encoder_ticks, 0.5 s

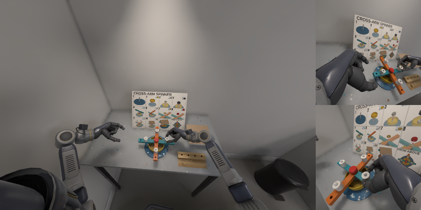R joints 36 30 -61 77 74 -56 0, 494 12 97, -31 68 -67, 91 42 1, 9, tips 17 30 124, 16 63 125, 7 45 62, -10 43 56, -22 42 51. L joints 78 16 -36 100 71 -93 1, 425 282 193, 8 -80 -59, -100 -10 0, 41, tips 15 -8 125, 15 -85 126, 6 -43 74, -10 -41 66, -21 -39 60. Torso joints 659. Base. Camera 117 14 709, 75 12 -65, 16 -99 0
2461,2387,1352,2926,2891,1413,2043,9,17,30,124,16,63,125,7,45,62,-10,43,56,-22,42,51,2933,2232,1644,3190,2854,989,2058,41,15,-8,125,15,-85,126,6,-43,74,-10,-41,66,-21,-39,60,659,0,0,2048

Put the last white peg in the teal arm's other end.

2458,2384,1353,2917,2893,1417,2034,0,20,58,112,21,34,112,7,45,62,-10,43,55,-21,41,51,2933,2232,1644,3190,2854,989,2058,41,15,-9,125,15,-85,126,6,-43,74,-10,-40,66,-21,-39,60,659,0,0,2048
